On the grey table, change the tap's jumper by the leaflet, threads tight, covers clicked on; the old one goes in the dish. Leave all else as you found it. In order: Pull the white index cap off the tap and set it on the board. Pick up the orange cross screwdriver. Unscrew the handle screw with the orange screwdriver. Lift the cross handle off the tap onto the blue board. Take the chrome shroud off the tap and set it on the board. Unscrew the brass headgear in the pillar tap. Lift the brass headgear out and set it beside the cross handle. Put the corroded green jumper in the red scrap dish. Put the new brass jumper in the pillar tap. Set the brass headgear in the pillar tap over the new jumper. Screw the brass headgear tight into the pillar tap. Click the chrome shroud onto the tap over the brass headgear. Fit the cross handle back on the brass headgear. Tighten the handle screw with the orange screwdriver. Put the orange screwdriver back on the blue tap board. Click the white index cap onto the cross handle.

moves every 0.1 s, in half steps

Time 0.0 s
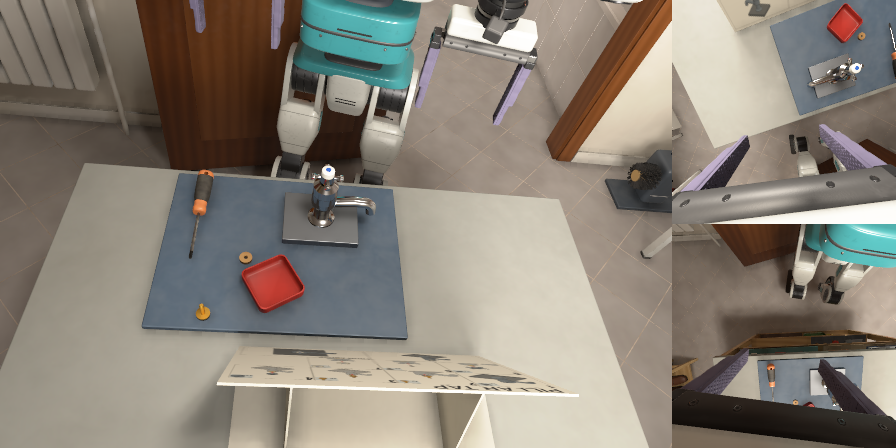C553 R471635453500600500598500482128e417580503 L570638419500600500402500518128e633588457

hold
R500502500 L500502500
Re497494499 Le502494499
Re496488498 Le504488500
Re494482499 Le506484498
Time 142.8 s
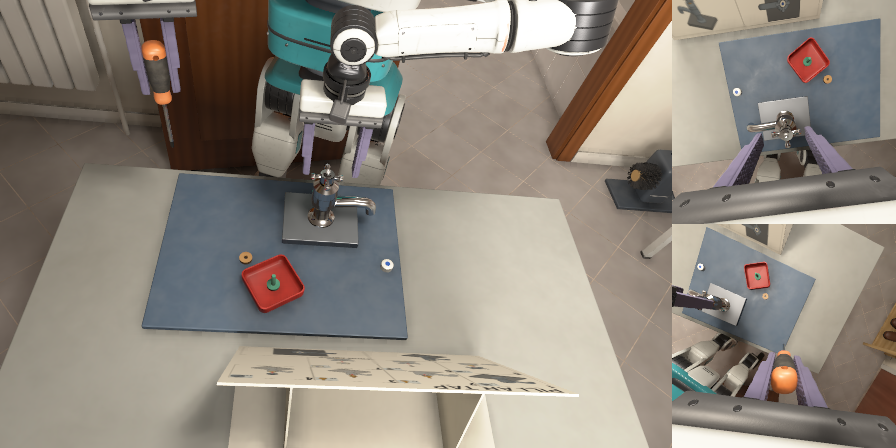C553 R450629405500600500404500471032e404583460 L518661401500600500400500498076e592581405

R604494495500478500500e555482455 L579480475e576496525
R610492494500478500500e562484453 L599504470e589508531
R610492494500476500500e569488451 L603510467
R608494495499476498500e573486455 L603510467
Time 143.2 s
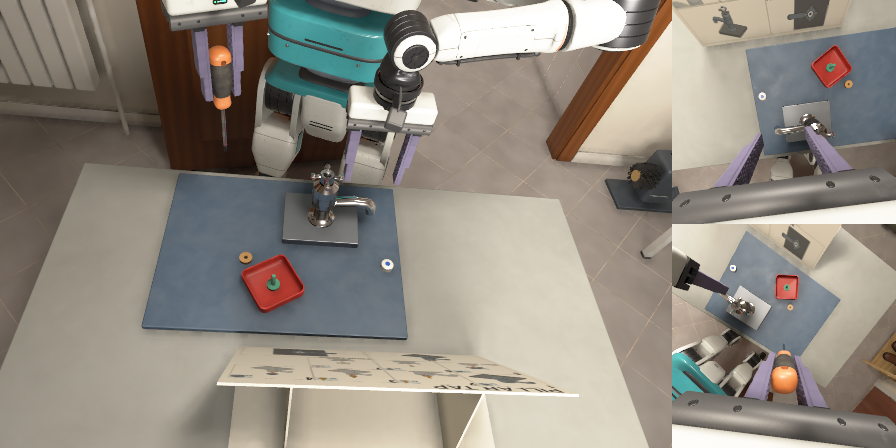C553 R474628404499600500411500455032e418579450 L538660394499600500400499498076e611582411

R608496495499476498500 L604510466
R610496494499476498500 L599510470499502498500
R612498492499476498500 L589508472
R606502494500478500500e588492474 L569506477
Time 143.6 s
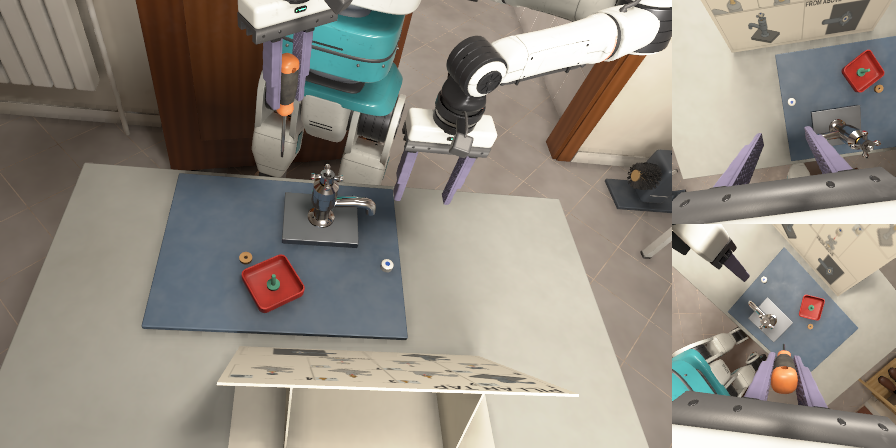C553 R499627402500600500421500439032e437578441 L560662388499600500400499499076e627588421

R594504494500480500500e582494483 L547504484
R573504496499484498500e565496489 L526502493
R548504498499490498500e539502494
R525502498499494498500
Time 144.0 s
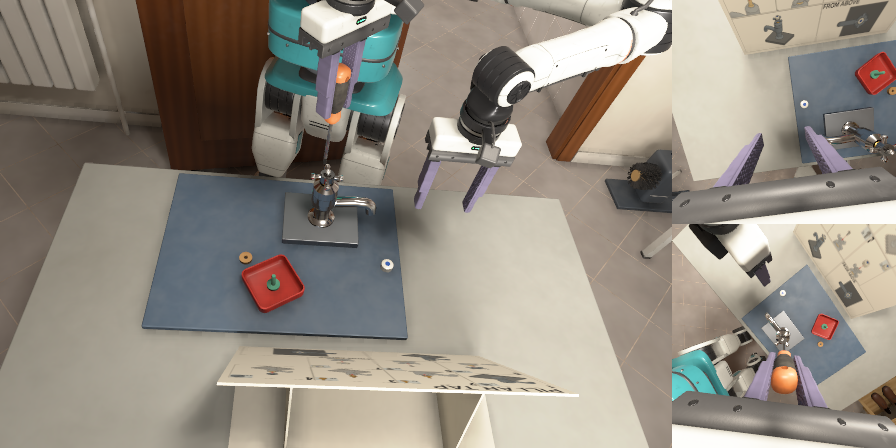C553 R515628401500600500429500430032e452577438 L566662385500600500400500499076e631589424

hold
hold
hold
R500508500
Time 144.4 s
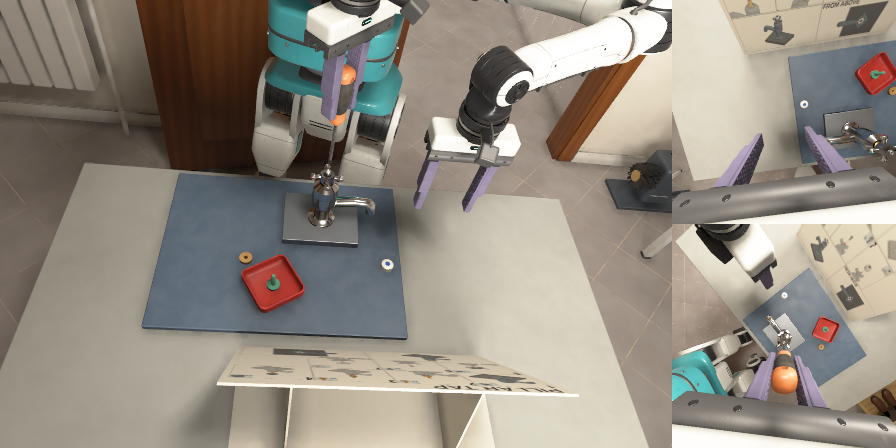C553 R516628401500600500430500429032e453577438 L566662385500600500400500499076e631589424

R500514500
R500516500
R500512500
R500512500
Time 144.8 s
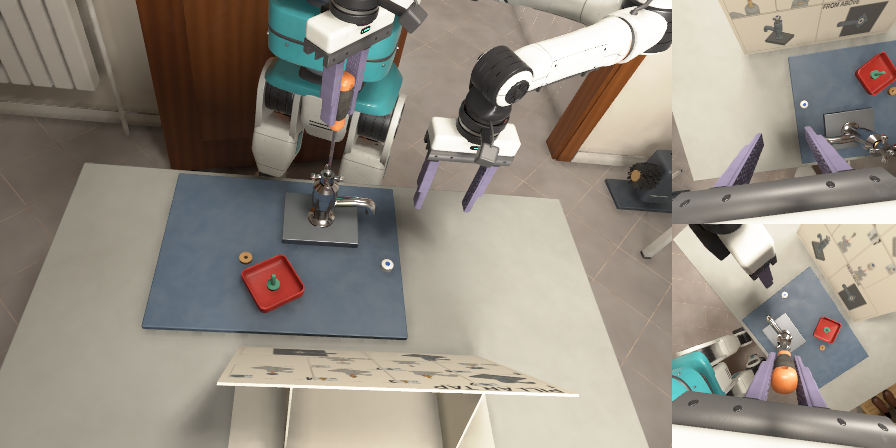C553 R516631401500600500430500429032e452579437 L566662385500600500400500499076e631589424

R500514500500508500500
R500510500500550500500
R500506500500594500500e500488504
R500506500500612500500
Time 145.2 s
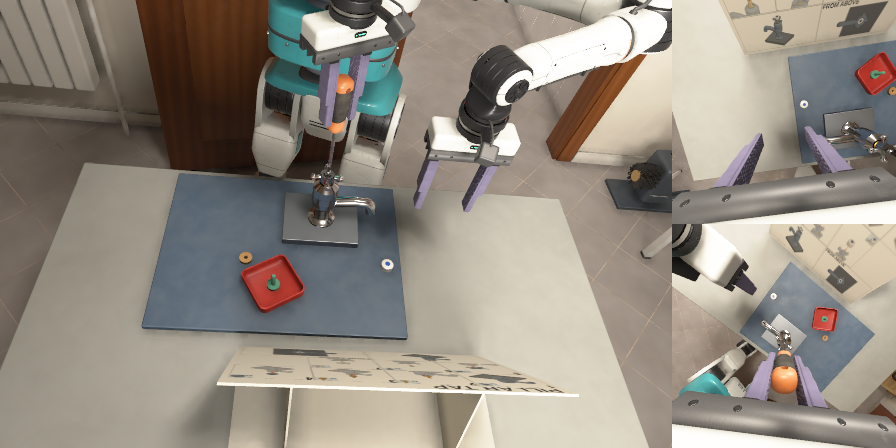C553 R516633401500600500409500459032e452578438 L566662386500600500400500499076e631589424

R499506498501616502500e503486505
R499506498501616502500
R500506500500616500500e497484507
R498506501500618500500
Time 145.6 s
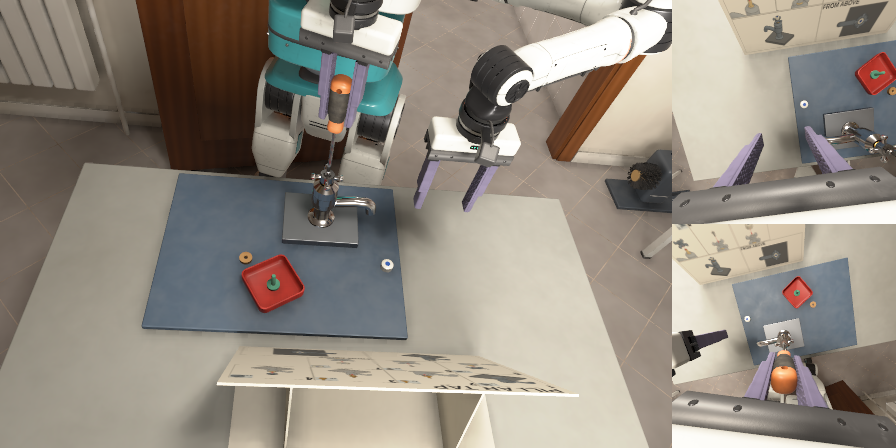C553 R516633401500600500410500544032e452575439 L566662385500600500400500499076e631589424

R500506500500618500500e504480507
R500506500501616502500
R500506500501616502500e507480507
R500506500501616502500
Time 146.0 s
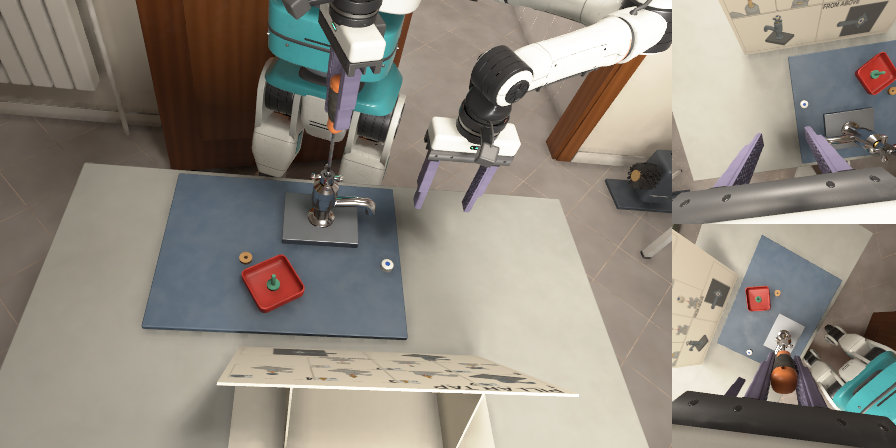C553 R516633401500600500478500598032e452570441 L566662385500600500400500499076e631589424

R500506500501616502500e506480510
R500506500501618502500
R498506501500618500500e506478510
R498506501500616500500
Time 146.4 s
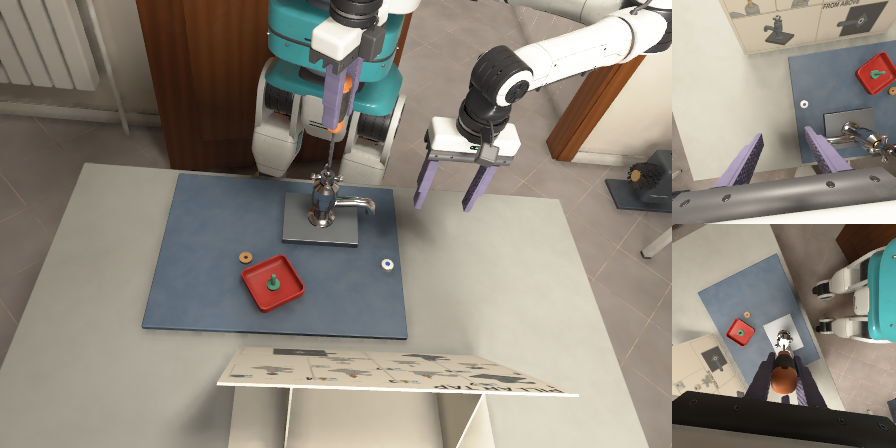C553 R516633401500600500562500578032e453566443 L566662386500600500400500499076e631589424

R500506500501616502500e511476514
R500506500501616502500
R501506502501618502500e516476514
R500506500501618502500
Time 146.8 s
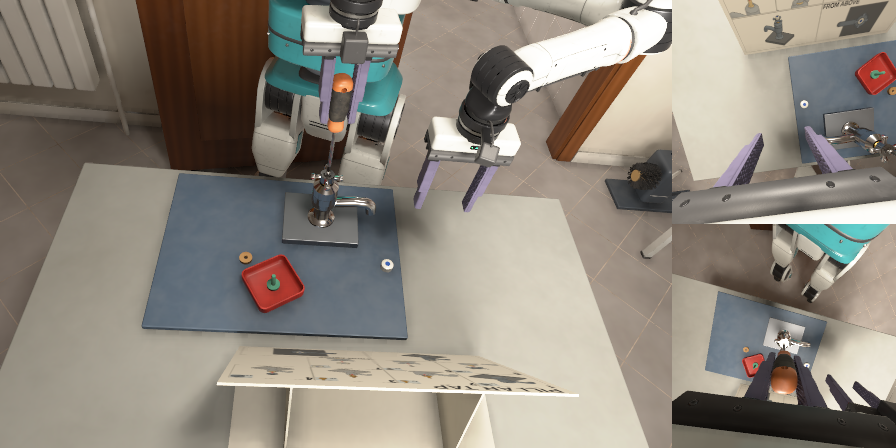C553 R516633401500600500600500501032e456561446 L566662385500600500400500499076e631589424

R500506500501616502500e518476517
R500506500500616500500
R500506500500616500500
R500506500500616500500e507496503
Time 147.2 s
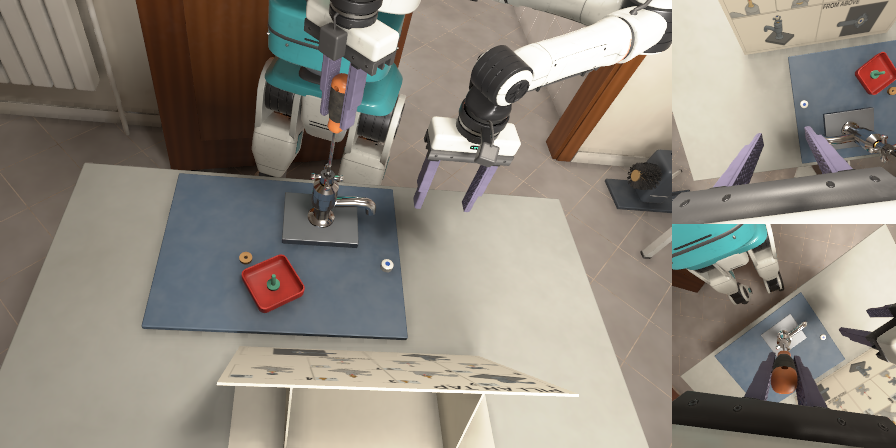C553 R516633401501600500564500424032e459556449 L566662386500600500400500499076e631590424

R500506500501618502500e503500501
R500506500500618500500
R500506500500608500500
R500498500500566500500
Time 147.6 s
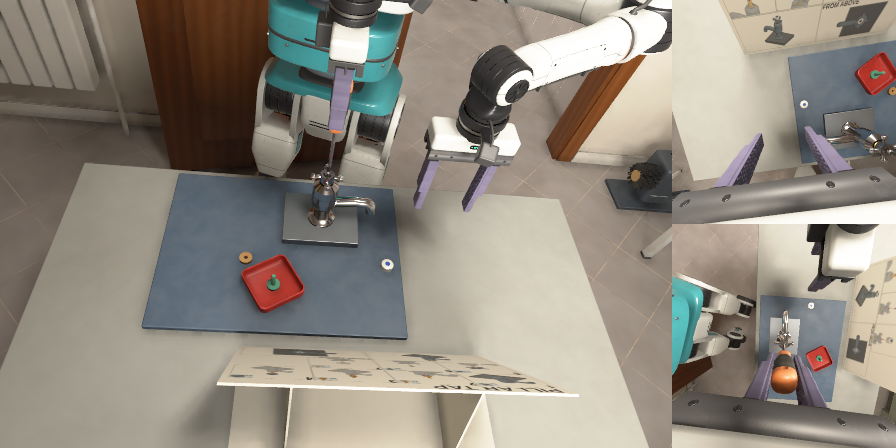C553 R516633401501600500484500401032e460554450 L566662386500600500400500499076e631589424

R500492500501516502500
R500488500500456500500e499502498
R501492502500410500500e486512490 L500500500
R500496500500390500500e482520483
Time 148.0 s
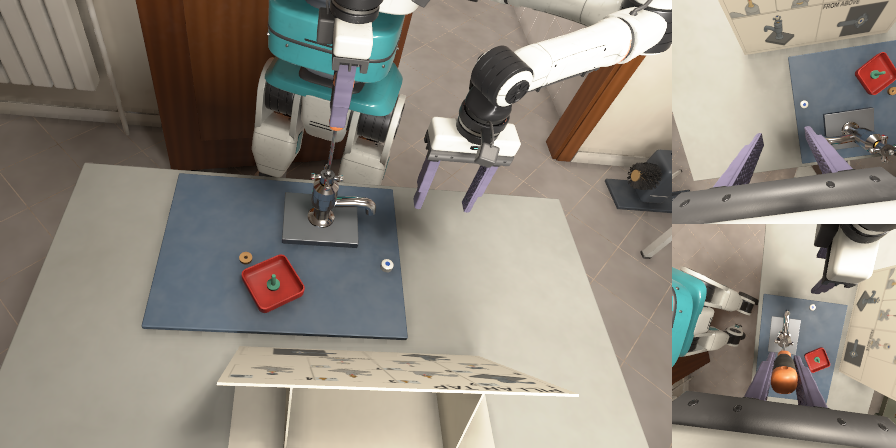C553 R517631401500600500509500400032e460555450 L566662385500600500400500499076e631589424

R500500500500388500500
R500500500500388500500
R498498501500386500500e488524484
R500500500500386500500
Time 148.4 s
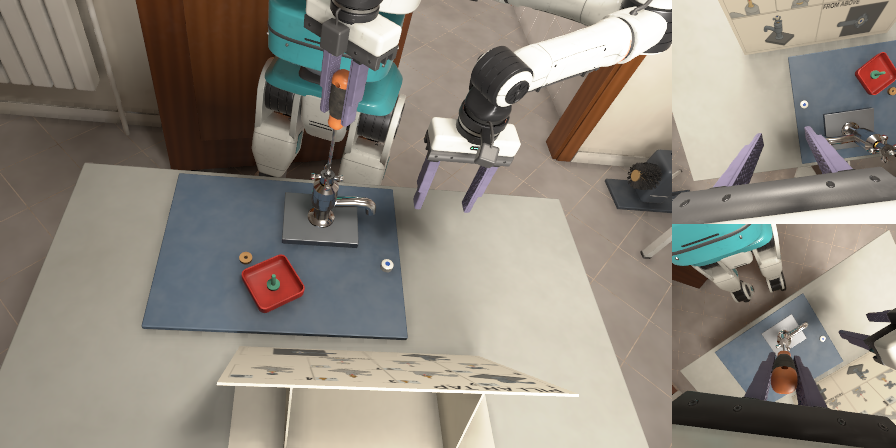C553 R516631401500600500582500443032e456560446 L566662385500600500400500499076e631589424

R500500500500388500500e492520488
R500500500500388500500
R500500500500386500500
R500500500500386500500e495520489
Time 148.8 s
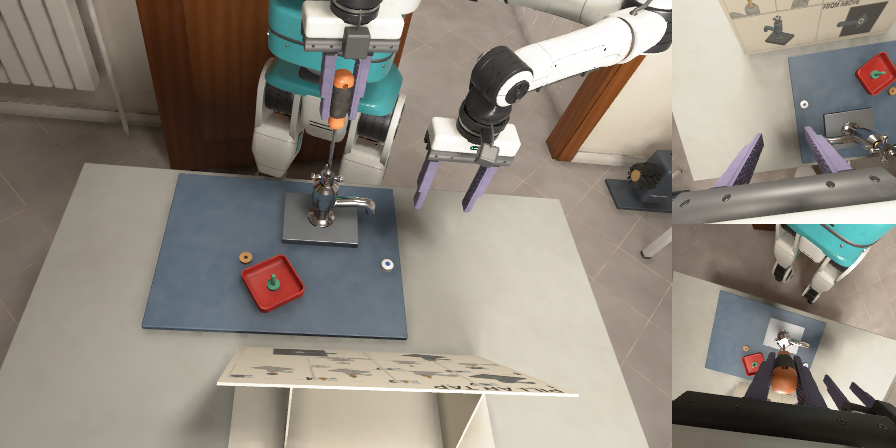C553 R516631401500600500596500526032e454566443 L566662385500600500400500499076e631590424

R497500499498386501500
R500500500498386501500e497512495
R500500500500388500500e500510496
R500500500500388500500
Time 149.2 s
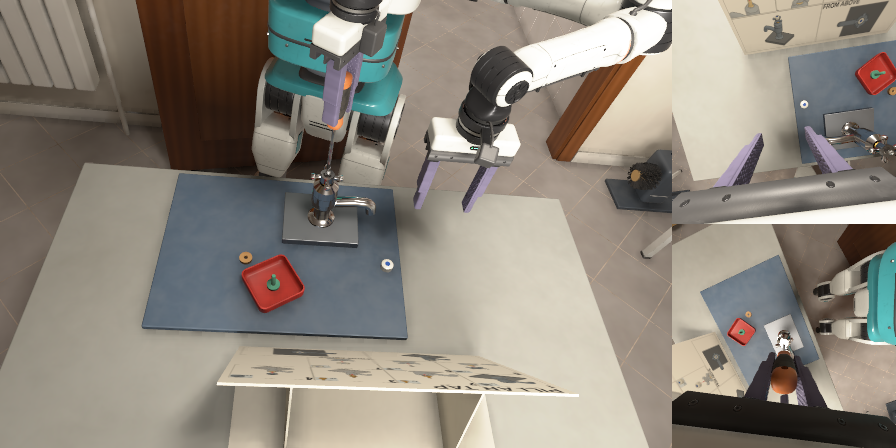C553 R516631401500600500542500591032e453569441 L566662385500600500400500499076e631590424

R500500500500386500500e497516492
R500500500500386500500
R502498499498386501500
R500500500498386501500e498516494
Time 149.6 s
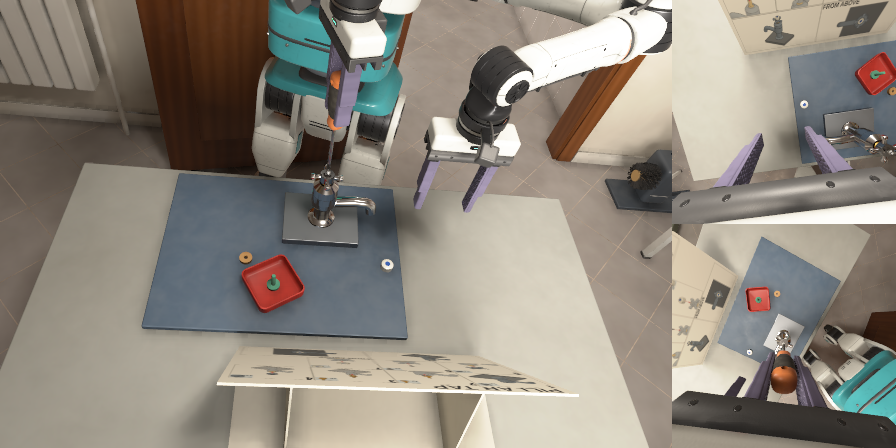C553 R516631401500600500458500591032e452574439 L566662385500600500400500499076e631590424

R500500500500386500500
R500500500500386500500e498514494
R500500500500394500500
R500500500500436500500
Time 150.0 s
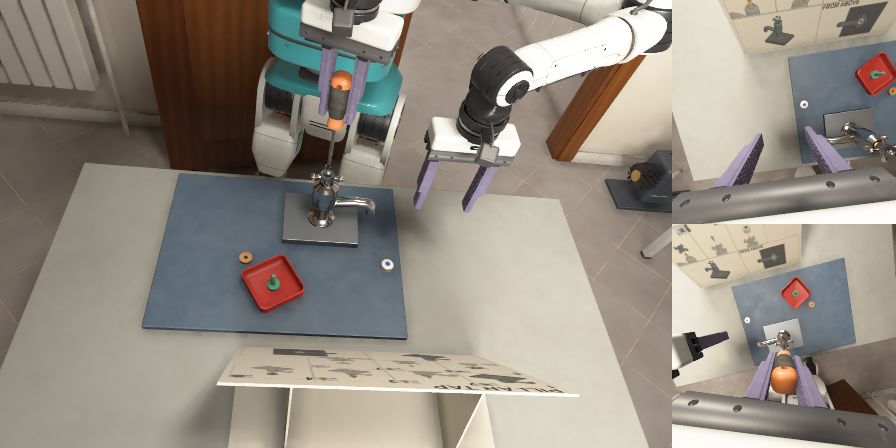C553 R516631401500600500404500528032e452577438 L566662385500600500400500499076e631589424

R500500500500478500500
hold
hold
R501502502
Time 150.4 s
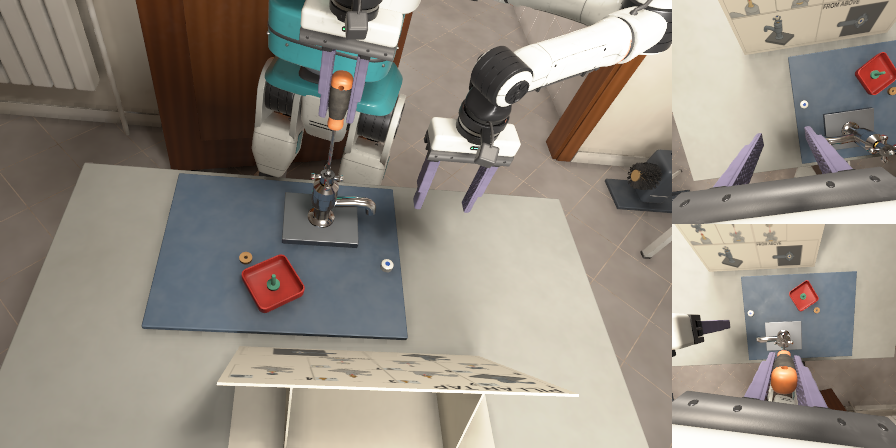C553 R516631401500600500402500518032e452577438 L566662385500600500400500499076e631589424

R501508502
R501512502
R501514502500508500500
R500508500500548500500e499494503
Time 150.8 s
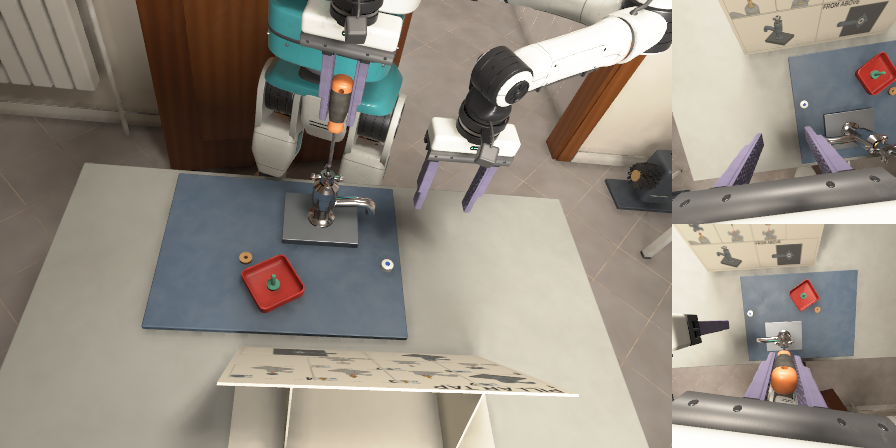C553 R516633401500600499402500521032e452578438 L566662385500600500400500499076e631589424

R500506500502590499500e500488504
R500506500502610499500
R500506500503614501500e503486505
R500506500501616502500
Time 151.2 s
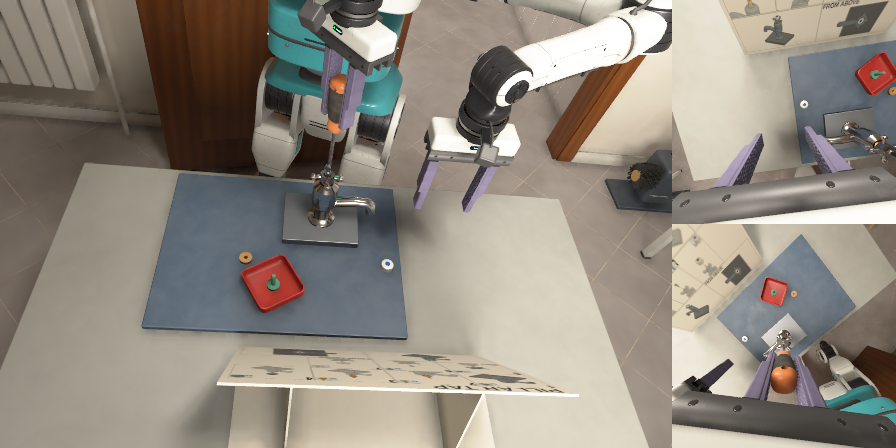C553 R516633401500600500444500583032e452575439 L566662385500600500400500499076e631590424

R501506502500616500500e504480507
R501506502500614500500
R500506500502614499500
R500506500502614499500e503482508
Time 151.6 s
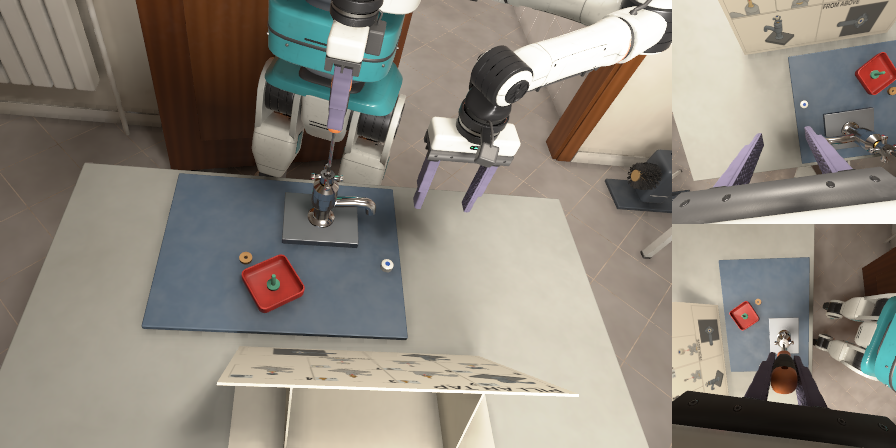C553 R516633401500600499527500596032e452571440 L566662385500600500400500499076e631590424

R500506500503614501500
R501506502501616502500e509478511
R501506502500616500500
R500506500500614500500e508478512
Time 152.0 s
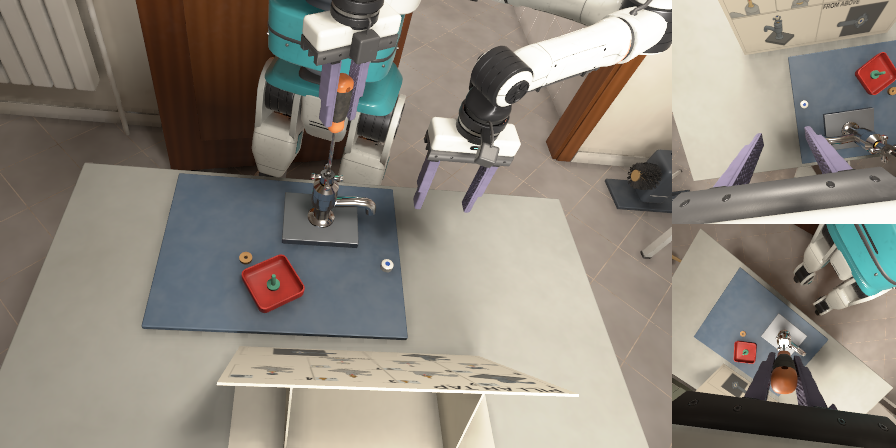C553 R517633401500600499591500541032e454566443 L566662385500600500400500499076e631590424

R500506500502614499500
R500506500502614499500e510478512
R500506500500614500500
R501506502500616500500e514476515
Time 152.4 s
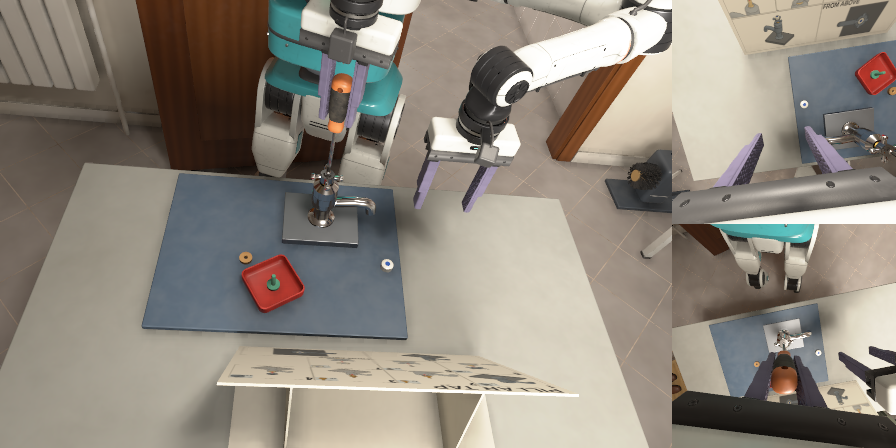C553 R516633401500600500590500457032e456561446 L566662385500600500400500499076e631590424

R500506500500616500500
R500506500502614499500e517476515
R500506500502614499500e514484510
R501506502501616502500
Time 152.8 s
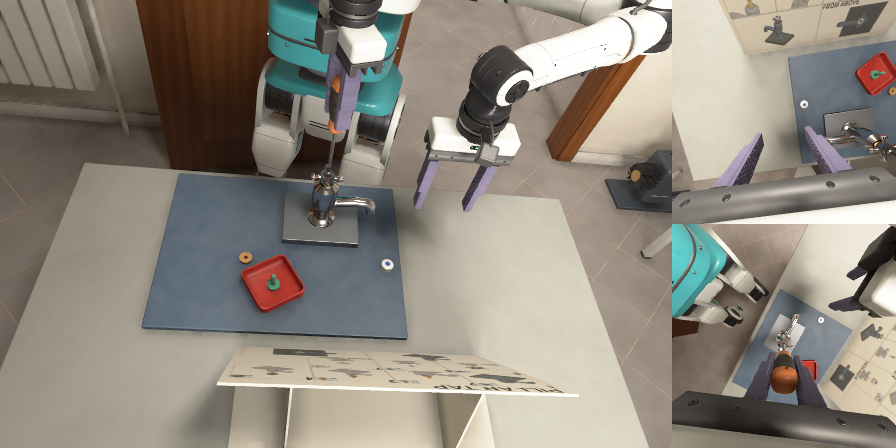C553 R516633401500600500525500403032e459556449 L566662385500600500400500499076e631590424

R501506502501608502500
R501498502500566500500
R499492503500514500500
R498488501502456499500
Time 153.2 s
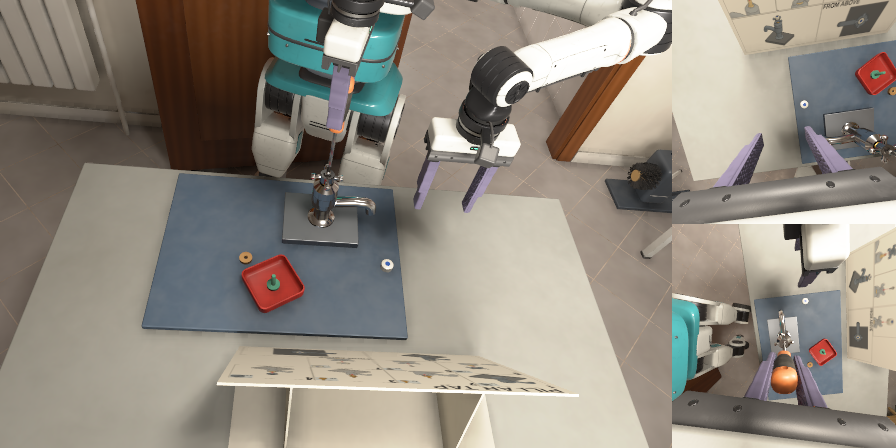C553 R517632401500600500477500403032e461554451 L566662385500600500400500499076e631590424

R500490500502410499500
R499496498500390500500e484522482
R499500498500386500500
R500500500500388500500e488524484
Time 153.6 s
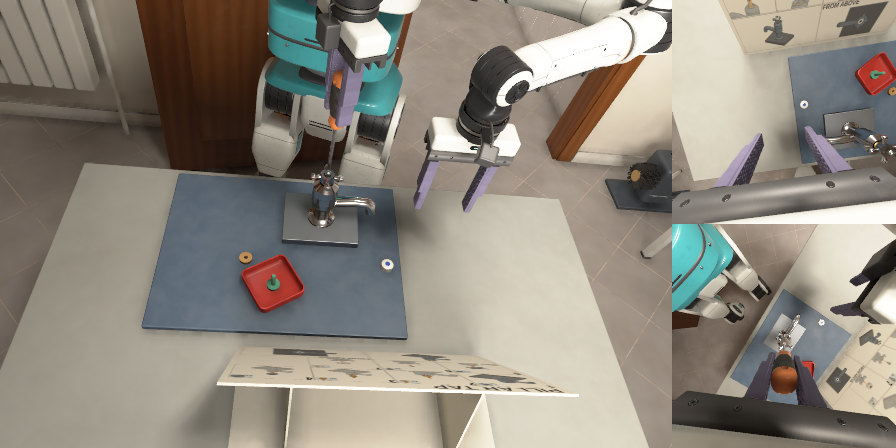C553 R516631401500600500552500414032e457559447 L566662385500600500400500499076e631589424

R500500500500388500500
R501500502500386500500e491522487
R500500500500386500500
R500500500500388500500e492522488
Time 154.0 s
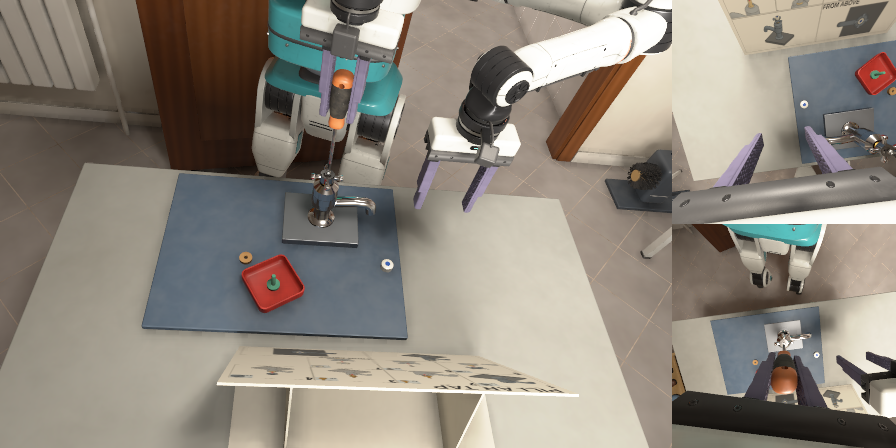C553 R516631401500600500599500484032e454564444 L566662385500600500400500499076e631589424

R500500500500388500500
R500500500498386501500e496518491
R500500500500386500500e498512494
R500498500500386500500e500510496
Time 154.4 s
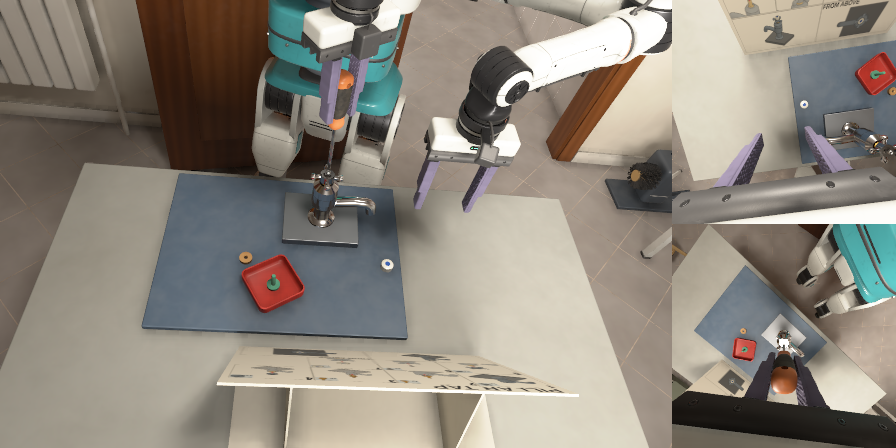C553 R516631401500600500576500565032e453568442 L566662385500600500400500499076e631589424

R500500500500386500500
R500500500500388500500e497516492
R500500500500388500500
R500500500498386501500
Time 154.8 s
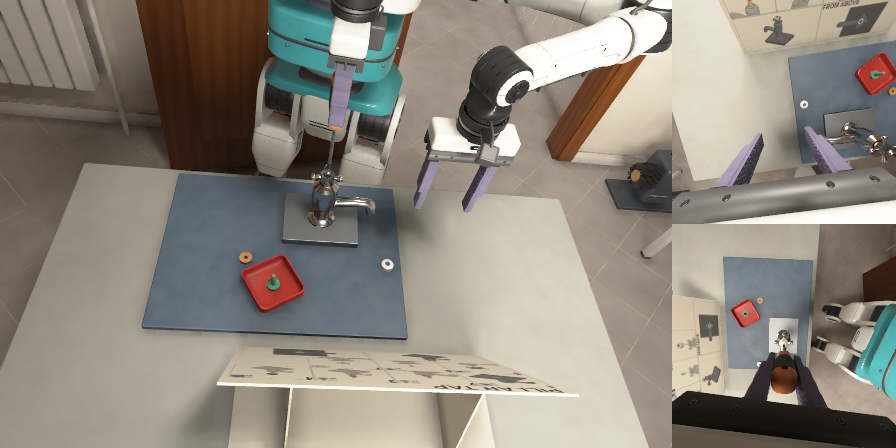C553 R516631401500600500499500600032e453572440 L566662385500600500400500499076e631589424

R500500500498386501500e498516494
R500500500500386500500
R501500502500386500500e498516494
R500500500500386500500
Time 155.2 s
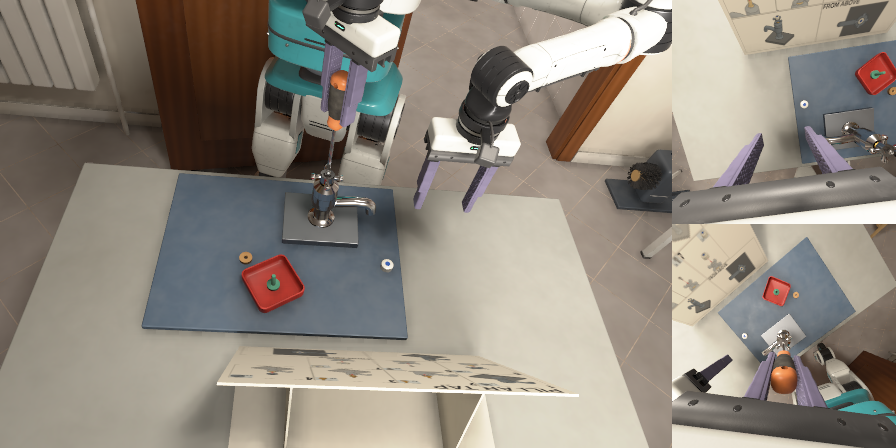C553 R516631401500600500423500564032e452576438 L566662385500600500400500499076e631590424

R500500500500394500500e500512496
R502500499500436500500
R500500500500478500500
hold
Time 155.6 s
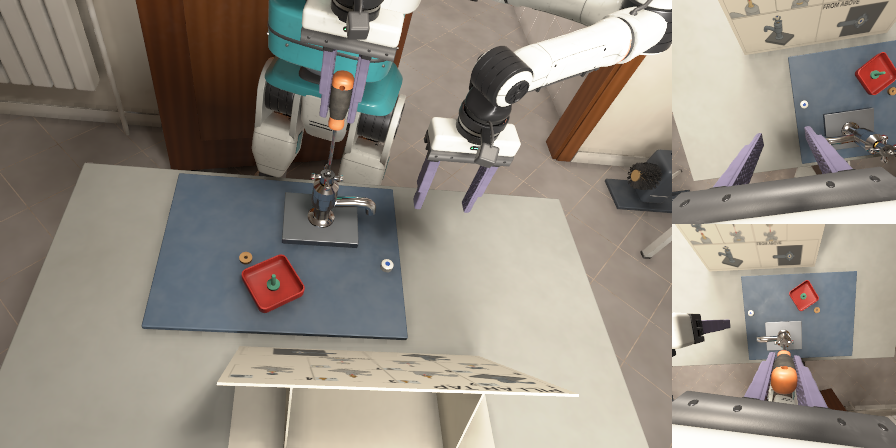C553 R516631401500600500402500518032e452578438 L566662385500600500400500499076e631589424

hold
R500510500
R501518502500508500500
R500514500500548500500
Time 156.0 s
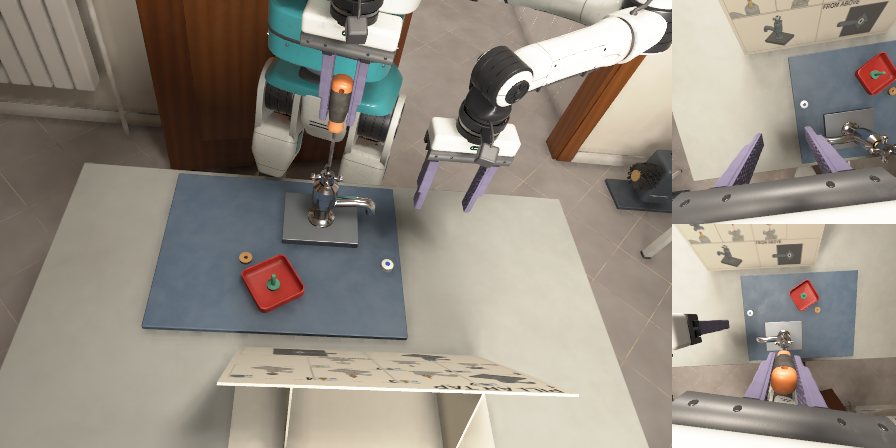C553 R516633401500600499402500520032e452579437 L566662385500600500400500499076e631589424

R500506500500590500500e500488504
R500506500502610499500
R500506500502614499500e500486504
R500506500500616500500
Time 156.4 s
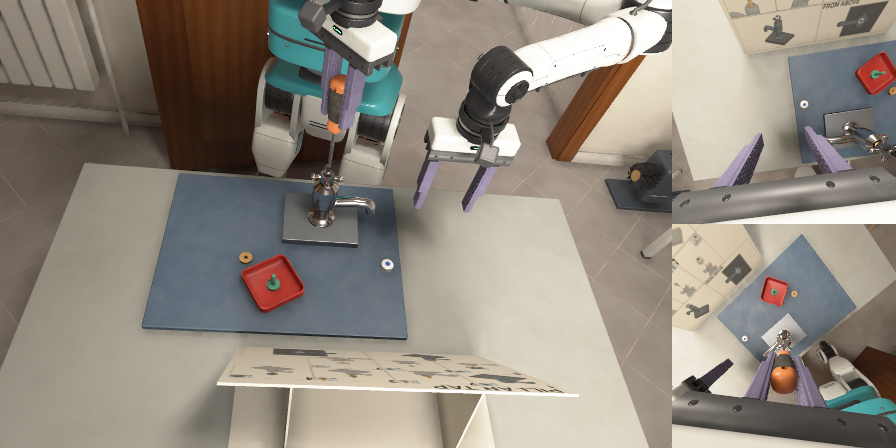C553 R516633401500600499443501582032e451576438 L566662385500600500400500499076e631590424

R500506500501616502500e504482507
R500506500503614501500
R500506500502614499500e504482507
R501506502500614500500
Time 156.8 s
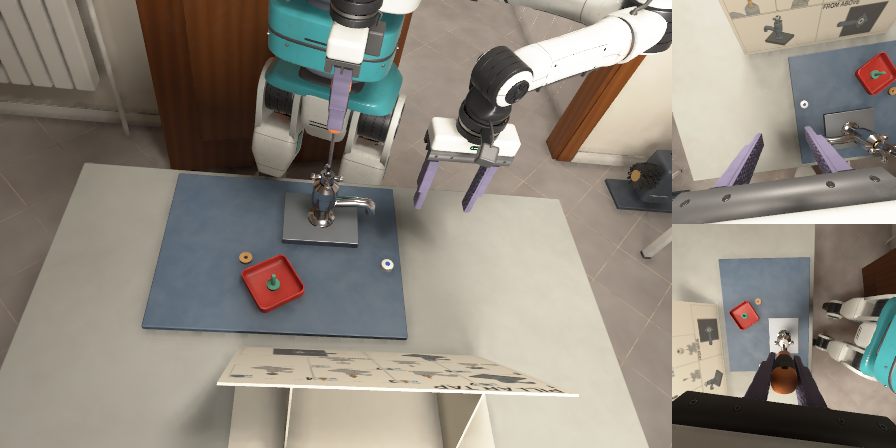C553 R516633401500600500526500596032e452572440 L566662385500600500400500499076e631590424

R501506502501616502500
R500506500501616502500e508480509
R500506500502614499500
R500506500502614499500e506478510
